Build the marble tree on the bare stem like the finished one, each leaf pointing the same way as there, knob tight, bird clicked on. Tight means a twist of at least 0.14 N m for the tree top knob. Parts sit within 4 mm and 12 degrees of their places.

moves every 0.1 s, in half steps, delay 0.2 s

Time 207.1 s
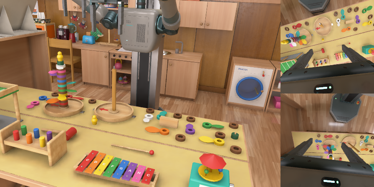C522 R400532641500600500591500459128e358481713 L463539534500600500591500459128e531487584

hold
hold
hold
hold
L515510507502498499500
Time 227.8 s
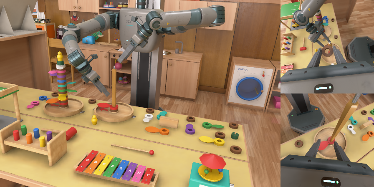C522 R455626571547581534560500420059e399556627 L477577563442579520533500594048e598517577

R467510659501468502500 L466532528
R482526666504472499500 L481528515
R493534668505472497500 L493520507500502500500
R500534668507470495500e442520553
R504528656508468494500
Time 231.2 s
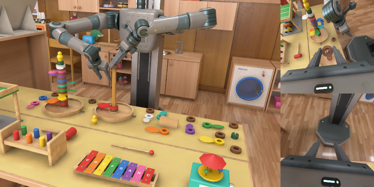C522 R448630636523579557593500463059e369554649 L467588570444579525541500591048e586520572

L501568502
L501592502
L501616502e485556489
L501630502
L499638503
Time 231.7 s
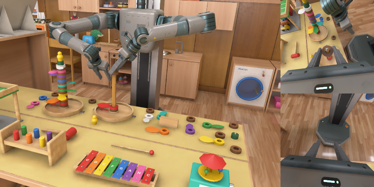C522 R448630636523579557593500463059e369554649 L467599570444579525541500591048e586526571

L499638503
L501634502
L501626502
L501608502e476564497
L499590503
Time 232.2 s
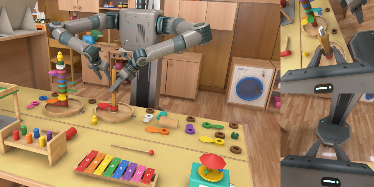C522 R448630636523579557593500463059e369554649 L467626570444579526541499591048e582541569

L501564502
L501544502
L500524500
L499512503498500501511
L499502503
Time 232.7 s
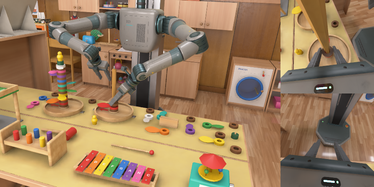C522 R448630636523579557593500463059e369554649 L467644570444579525541500591048e579551569

L499496503
hold
L503490501
L512482496
L529470492499504498500
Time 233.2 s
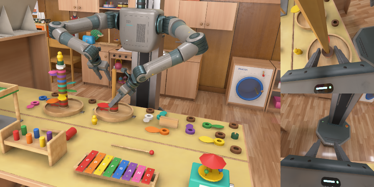C522 R448630636523579557593500463059e369554649 L467645570443578525541500591059e578552569

L560454488499512498500
L591442483500526500500
L617444487502544499500
L632454494502562499500e557502519
L633470502502574499500e532502512
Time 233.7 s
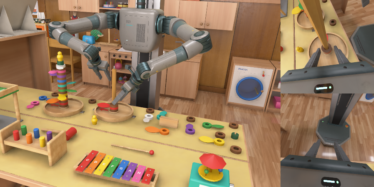C522 R448630636523579557593500463059e369554649 L475639568445579528546501589059e586550570

L628484506501582502500e507504503
L620496504501586502500
L612502500502588499500
L606508495502588499500
L599508488501588497500
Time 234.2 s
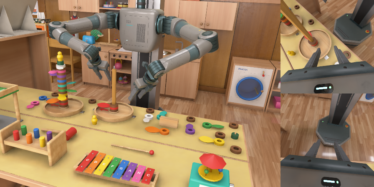C522 R448629636523579557593500463059e369554649 L500634567464579550582501557059e594550573

L592510478501588497500e433504481
L586510469501588497500e425500479
L580510457501588497500
L574510449499588498500
L566510437499588498500
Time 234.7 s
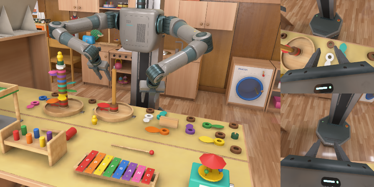C522 R448630636523579557593500463059e369554649 L520636564499579561600501500059e585551570

L557510428499588498500
L549510417499588498500e416498488
L542510410498588497500
L535510400498588497500
L531512393498586497500
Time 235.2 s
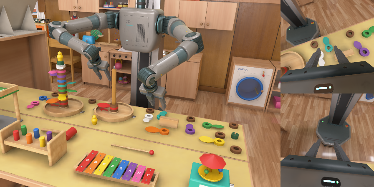C522 R448630636523579557593500463059e369554649 L534638551534579551583501444059e571551567

L523516389497582499500
L516520394497576499500
L510528405497566499500
L507534422497556499500
L503538444497540499500
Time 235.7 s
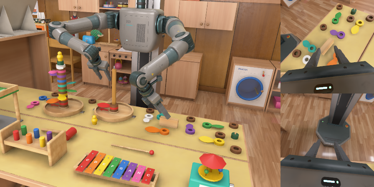C522 R448630636523579557593500463059e369554649 L540641530556579525539501408059e559552566

L502534467497524499500e470520502
L500522483497512499500
L498510494
hold
hold
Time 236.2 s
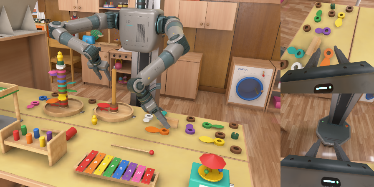C522 R448630636523579557593500463059e369554649 L541648519561579509514500401059e553555567

hold
L500516500
L500532500500502500500
L501544502
L499542503
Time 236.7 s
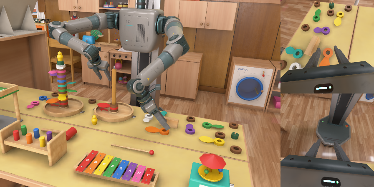C522 R448629636523579557593500463059e369554649 L541650519561579508513500401059e553555567

L499530503
L499520503
hold
L501504502500500500460
L501498502500500500460
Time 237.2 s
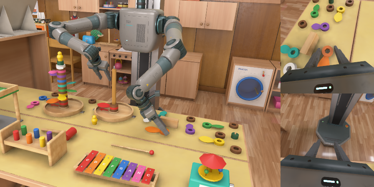C522 R448630636523579557593500463059e369554649 L540657519561579507512500401059e550561568

L501496502500500500460
L501494502500500500490
L499490503500500500490
L499480506500500500490
L498466511498498501500
L497438527498494501500
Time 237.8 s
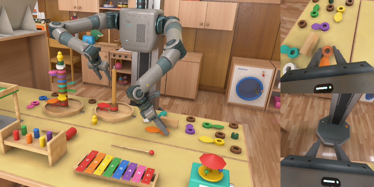C522 R448630636523579557593500463059e369554649 L541657519561579508512500401048e550561568

L491412547500488500500e535438490
L483386570502482499500e538422491
L478370591502476499500
L473364604502470499500
Re502504499 L466364612502468499500e536422499
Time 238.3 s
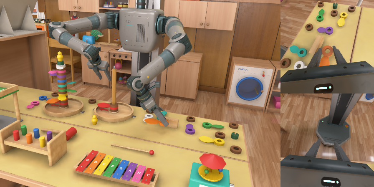C522 R448630636523579557593500463059e369554649 L539645525560579510517499401048e557551566

L459364613502466499500e517408503
Re502496496 L452366614502464499500e508410504
L444366612503462498500e492398510
L436368608504460499500e481404511
L423368600504460499500e469414512
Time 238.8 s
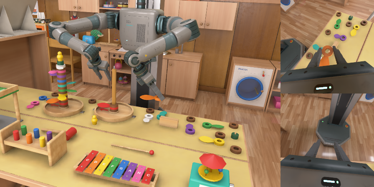C522 R448630636523579557593500463059e369554649 L532619546557580521537499407048e565533566

L410372592503458501500e462428512
L393378581502456499500e446444510
L380388569502454499500e430450512
L364402553502454499500
L354418538500454500500
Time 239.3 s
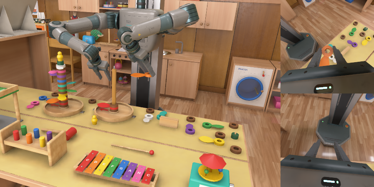C522 R448630636523579557593500463059e369553649 L516593565549579537561500421048e560516569

L351442523501458502500
L356462510501460502500e387504513
L372486501501466502500
L388502497500472500500
L414520496498478501500
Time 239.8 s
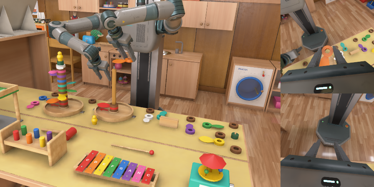C522 R448630636523579557593500463059e369553649 L488578572535579550582500443048e541511571

L439530496498484501500
L464532498
L482528498
L493518500
L498510501
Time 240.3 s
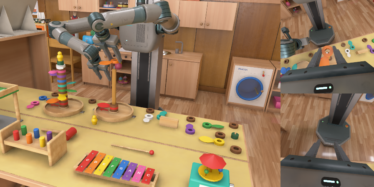C522 R448630636523579557593500463059e369553649 L470581571527579555590500456048e527516573

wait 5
L503498501
hold
hold
L505506504
L506514505
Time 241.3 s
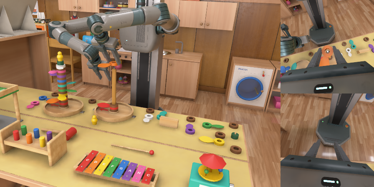C522 R448630636523579557593500463059e369553649 L469584570527579555590500456048e526518573

L506522505
L505524504
L502524503e493512500
L502524503
L501530502
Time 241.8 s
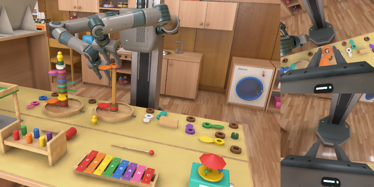C522 R448630636523579557593500463059e369553649 L470587571527579555590500456048e527519572

L501540502
L501562502
L503586501
L503608501e485568496
L504624502e479574498
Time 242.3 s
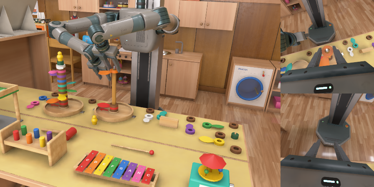C522 R448630636523579557593500463059e369553649 L470596571527579555590500456048e527523571

L504632502
L503634501
L503630501
L503620501e471584511
L503604501e472574512
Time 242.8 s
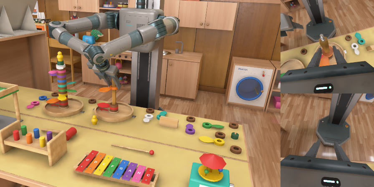C522 R448630636523579557593500463059e369553649 L470621571527579556590500456048e524537571

L503586501e476558514
L503562501
L503542501
L503524501
L503512501500500500511
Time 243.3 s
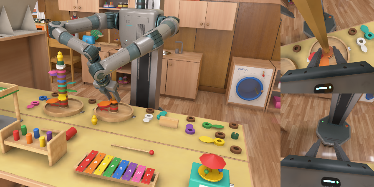C522 R448629636523579557593500463059e369553649 L470640571527579556590500456048e519551573

L503502501
L503496501
L499492503
R500498500 L498490501
R494502492500492500500 L496482491
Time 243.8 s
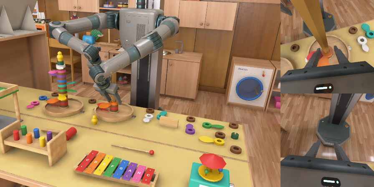C522 R448630636523579557593500463059e369553649 L470642571527579555590500456059e519553573

R487508482500484500500 L496472473498504501500
R473518461500468500500 L507464444495518503500
R459526441501452502500 L526464418491534504500
R446534418499436503500 L563484408489554508500
R438540407498426501500e592510426 L597508408487570509500e525476487
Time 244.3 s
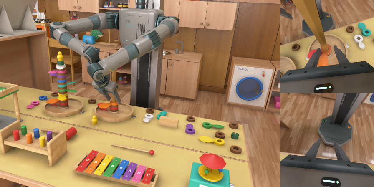C522 R445631632517579559596499473059e372554646 L470638565529580553588500452059e517552574

R435542404498424501500 L627528417490580510500e563470475
R440544410498428501500 L647534424491584508500e590462469
R451550427499442503500 L661528434496582505500e615476466
R462556446499456503500 L671516437498578501500e629480469
R477554467498474501500 L674502442501574494500e632482476
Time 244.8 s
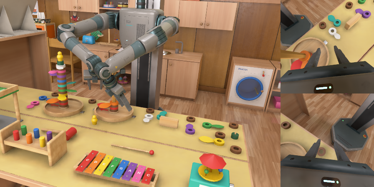C522 R433640613488579561598499521059e388556634 L491641547544585528554500416059e524546571

R489542484498486501500 L675488444502568489500e632486484
R494526495 L674476445501564484500e628478491
L674468445500562483500e631484496
L673464443500560483500e634482504
L671466442499558484500e643490513
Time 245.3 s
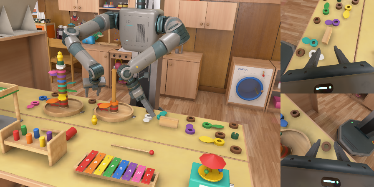C522 R430649608478578558594500535059e396561630 L527641535556583504507500400059e551541566

L670472436497560485500e650496523
L667480432496560488500e660510535
L663488426496564491500e667518547
Re505504497 L658498422497564495500e669524561
L653510418499568498500e660520572
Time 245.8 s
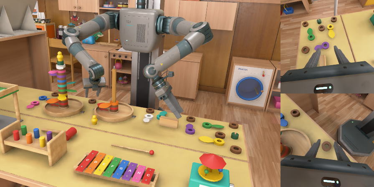C522 R430649607478579558593500535059e396561630 L561636522560577478465500406059e582538569

L647520417501568502500e651530580
R499500503 L637530420501566502500e630530578
L623536424502560503500
L600542438502550503500
L577544449502540503500
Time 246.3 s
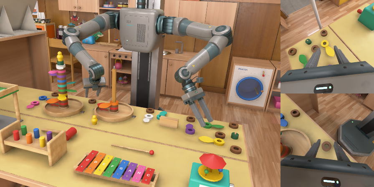C522 R430649608478579558594500535059e396561630 L591640505544577454427500431059e615543583

L549542466502528503500
L528536481
L511522492500508500500
L504510499500504500500
hold
